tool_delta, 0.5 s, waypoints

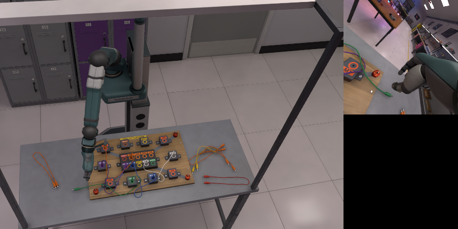R -265 1710 969, -13 98 -13, 5 -12 -99, 16, tips 15 25 124, 15 69 126, 7 43 74. Base. Camera 1846, 8 77 63, 100 -10 0

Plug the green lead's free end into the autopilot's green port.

R444503570504474475501t500500500i500500500m500500500 B500500500
